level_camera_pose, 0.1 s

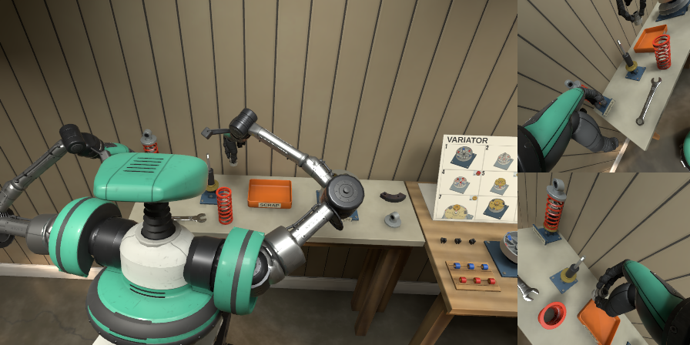R -81 768 950, 1 100 -1, -30 1 95, 14, tips 15 31 124, 24 59 125, 6 63 125, -10 42 56, -22 42 51. L -417 783 879, 0 100 0, -56 0 -83, 70, tips 15 -5 125, 24 -89 125, 6 -90 125, -10 -40 66, -22 -39 59. Base. Camera 1812, 0 66 75, 100 -1 0
R480692487501600499470501595014t500500500i500500500m500500500r500500500l500500500 L396696470500600500444500417070t500500500i500500500m500500500r500500500l500500500 B500500500

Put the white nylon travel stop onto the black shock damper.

R470686492500600500464500593000t501515495i498493498m500491497r500501500 L396696470501600500444501417070
